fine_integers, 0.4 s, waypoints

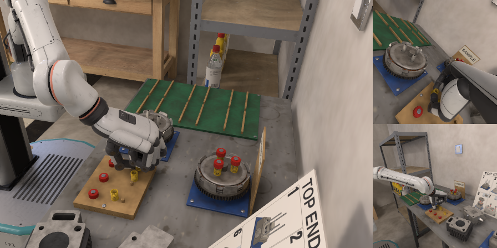R 613 -444 822, 6 1 -100, 95 31 6, 1, tips 24 49 154, 26 81 157, 9 61 95, -14 58 84, -30 58 76. Camera 804 -1033 1374, -12 82 -56, 98 17 5
61290,-44444,82243,18203,25085,612,109,2418,4875,15424,2605,8105,15691,914,6122,9486,-1377,5756,8427,-3020,5750,7609

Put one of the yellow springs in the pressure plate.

61224,-43662,85990,18202,25085,608,0,2491,5343,15258,2674,7705,15477,915,6224,9007,-1432,5931,8028,-3034,5872,7253
